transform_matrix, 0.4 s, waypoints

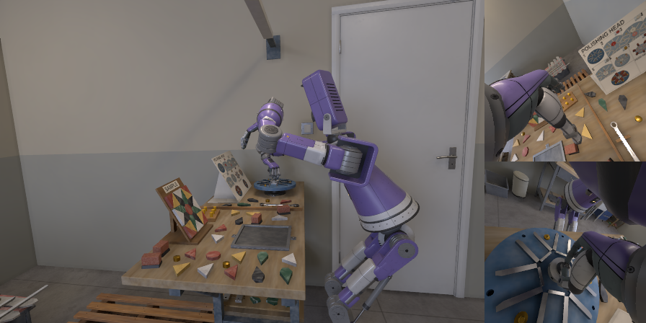R 428 -439 93, 0 0 -100, -73 69 0, 5, tips 18 32 106, 18 60 108, 6 45 63, -10 43 56. L 478 -79 343, 0 0 -100, -100 0 0, 96, tips 15 12 123, 21 -106 124, 4 -106 125, -13 -107 122. Base. Camera 228 1347 480, 22 -96 -15, -98 -21 -5
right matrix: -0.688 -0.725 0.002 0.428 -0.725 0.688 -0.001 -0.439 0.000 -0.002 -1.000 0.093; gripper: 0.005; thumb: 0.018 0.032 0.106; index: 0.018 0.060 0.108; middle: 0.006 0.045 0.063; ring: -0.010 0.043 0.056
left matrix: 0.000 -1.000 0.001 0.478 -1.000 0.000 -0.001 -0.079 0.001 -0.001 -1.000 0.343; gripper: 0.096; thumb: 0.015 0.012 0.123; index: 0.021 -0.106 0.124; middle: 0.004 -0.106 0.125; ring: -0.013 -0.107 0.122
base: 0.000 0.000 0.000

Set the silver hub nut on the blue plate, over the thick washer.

right matrix: -0.764 -0.646 -0.002 0.428 -0.646 0.764 -0.005 -0.439 0.004 -0.002 -1.000 0.093; gripper: 0.000; thumb: 0.018 0.037 0.104; index: 0.019 0.055 0.105
left matrix: 0.000 -1.000 0.000 0.479 -1.000 0.000 -0.001 -0.079 0.001 0.000 -1.000 0.343
